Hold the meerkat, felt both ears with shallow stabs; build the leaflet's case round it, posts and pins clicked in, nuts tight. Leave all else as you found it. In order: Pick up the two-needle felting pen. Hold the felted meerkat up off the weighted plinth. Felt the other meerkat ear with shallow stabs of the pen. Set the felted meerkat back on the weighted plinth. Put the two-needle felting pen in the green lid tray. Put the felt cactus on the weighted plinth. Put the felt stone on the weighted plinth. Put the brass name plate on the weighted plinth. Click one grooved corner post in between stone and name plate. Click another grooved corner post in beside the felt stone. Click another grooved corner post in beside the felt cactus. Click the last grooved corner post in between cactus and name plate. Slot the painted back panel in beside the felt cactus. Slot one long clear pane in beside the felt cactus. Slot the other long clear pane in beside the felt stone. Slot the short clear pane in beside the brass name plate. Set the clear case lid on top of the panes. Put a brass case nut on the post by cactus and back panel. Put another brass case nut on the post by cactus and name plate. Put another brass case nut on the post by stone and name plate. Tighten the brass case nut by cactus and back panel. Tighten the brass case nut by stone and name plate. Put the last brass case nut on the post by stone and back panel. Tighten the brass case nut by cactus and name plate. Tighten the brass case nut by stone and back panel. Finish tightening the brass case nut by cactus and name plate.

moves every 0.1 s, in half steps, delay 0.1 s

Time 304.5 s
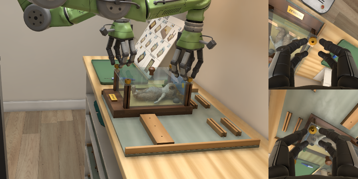C520 R547580505496600503437500422027t518479646i518521646m482521646r482479646e483520464 L492580532503600503426500567027t519521647i518478647m482479646r482521646e418545538

R493498483500390500500 L482502505501384502500
R495500482500390500500 L481504501500384500500
R500500483500390500500 L482504498502384499500
R503502483499390498500 L482504495501392502500
R507502485499390498500 L489500495500432500500
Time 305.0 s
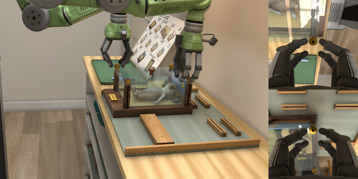C520 R547580501495600498536500407027t518479646i518521646m482521646r482479646e483515464 L487581532498600505407500464027t519521647i518478647m482479646r482521646e416545538

R507502488500398500500
R505500494500438500500
R501500497500478500500
R499500498
L497500499500500500500
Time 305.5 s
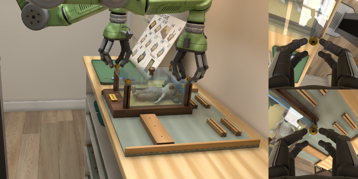C520 R548581499497600496582500443027t518479646i518521646m482521646r482479646e483513464 L486581532497600504416500446027t519521647i518478647m482479646r482521647e416544538

R497498499500502500500t500502500i500498500m500497500r500502500 Lt500497500i500503500m500502500r500497500
R497498499500506500500t500504500i500496500m500495500r500504500 L499498498500504500500t500495500i500506500m500504500r500495500
R497498499500510500500t500504500i500496500 L501496497502510499500t500495500m500504500
R497498499500510500500t500504500i500496500m500495500r500504500 L500498500502512499500t500495500i500505500m500504500r500495500e500490500
R497498499500518500500t500504500i500495500r500504500 L501500502500518500500t500499500i500503499m500501500r500499500
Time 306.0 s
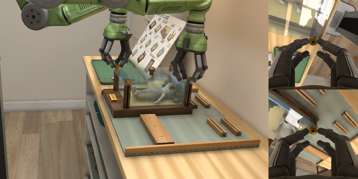C520 R548581499497600496579500439020t518483646i518518646m482517647r482483646e483513464 L487581532497600505413500450018t519517647i518482647m482482646r482517647e416544538

R493498505500556500500t500506498i500490497m500491497r500508498 L506500501500556500500t500489495i500518492m500515494r500485493e497480499
R490500510500596500500t500518491i500473487m500475487r500525488 L511500502500594500500t500479490i500530484m500528486r500472486
R490498514500612500500t501527485i500463477m500465478r500534479 L514498500500610500500t500478489i500531483m500527485r500473485
R491498516500616500500t501522488i500469482m500478486r500522486 L515498497500614500500t500480491i500530485m500518491r500482491
R497498517499618498500t500521490i500471484m500480489r500520489 L514498493499614498500t500482492i500528487m500515493r500486493
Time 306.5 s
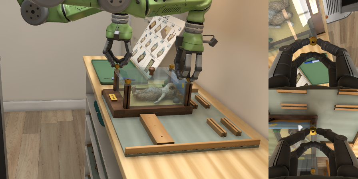C520 R547581502494600499518500402013t518485645i518514646m482504642r482494642e483516464 L490581533500600506402499520013t519514646i518485646m482494642r482504641e415540538

R501498516499618498500t500519491i500473486m500483491r500517491 L512498489499614498500t500483492i500525488m500513494r500488494
R505498514502616499500t500519492i500474487r500517492 L508498487500616500500t500485493i500523490m500511495r500489495e500480500
R508498512502616499500t500518492i500475488m500484492r500516492 L506498484500614500500t500486494i500521491m500509496r500491496
R511498509500618500500t500517493i500476489m500485493r500515493 L503498483500614500500t500487495i500520492m500508497r500493497
R513498508500618500500t500516493i500477490m500487493r500513493 L499498481500614500500t499488495i500519492m500507497
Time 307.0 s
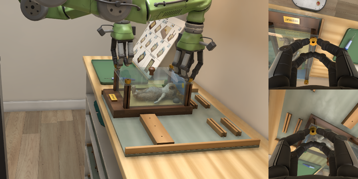C520 R548581506497600504420500440013t518485646i518515646m482504642r482494643e483521465 L493581529505600502472500596014t519514646i518485646m482494643r482505642e415536538

R514498503500616500500t500515494i500479491m500488494r500512494 L495498482500614500500t499489496i500518493m500506497r500494498
R514498500500616500500t500514494i500480491m500490495r500510495 L491498484500614500500t500490496i500516494m500505498r500496498
R514498495499616498500t500513495i500482493m500491496r500509496 L487498485500614500500i500515494m500504498
R513498491499616498500t501512495i500483493m500492496r500508496 L485498486500614500500t500491497i500514495m500502499r500498499
R512498489500618500500i500484494m500493497r500507497 L483500490500616500500t500492497i500513495
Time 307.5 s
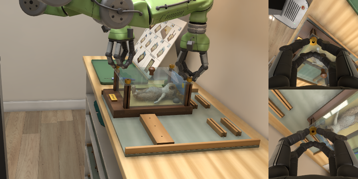C520 R553581507502600504410500545014t518485646i518515646m482505643r482493643e485526465 L492581525504600497572500569014t519515646i518485647m482493643r482506643e414532538

R510498486502618499500t501511496i500485494m500494497r500506497 L481500494500616500500i500512496r500499500
R506498484502616499500 L481498496500614500500m500501500e496490501
R502498482500616500500t500510496i500486494m500495497e502506499 L481498501500614500500t500492497i500511496r500499500e497502499
R499498481500616500500i500486495m500496498r500505498 L482500505500614500500t500493497r500499500e497500499
R495500482500616500500t500509496i500487495r500504498 L481500508500614500500i500510497m500500499r500500499e497494499
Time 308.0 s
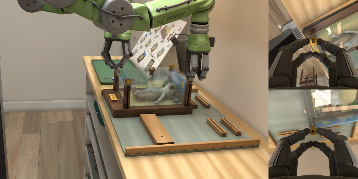C520 R556581502505600500501500600014t518485646i518515646m482505643r482493643e486529465 L487581524498600495595500467015t519515647i518485647m482492644r482506643e413529538

R490498482500616500500e502506499 L483498511500614500500r500501500e500500500
R487498485500616500500 L487498513500614500500
R485500489500618500500e500502500 L491500516500616500500t500490496i500512495m500503499r500497499e500496500
R482498491500616500500i500485494m500495498r500505498e500498500 L494500516500616500500t500489496i500514494m500505499r500495498e502502499
R481498494500616500500t500510496m500494498r500506498 L499498516500614500500t500488496i500515494r500494498e502498499
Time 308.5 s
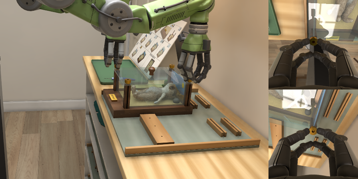C520 R553581498503600495590500544014t518485646i518516646m482505643r482493643e485531464 L484581528495600499515500401014t519516646i518485647m482493643r482507643e411528538

R482500498500608500500i501484493m500494497r500507497e500504500 L503498515500606500500m500505498e504498499
R488498501500568500500t500511496i501484494 L501498509500566500500t500490496i500514494m500503498r500496498e504502499
Rt500510496i501485494r500506497 L499500503500524500500t500492497i500511496m500501500r500499500
Ri501485494 L499500498t499493497i500509496m500499500r500501500
R497498499500500500500 Lt499494498i500508498m500498501r500502501
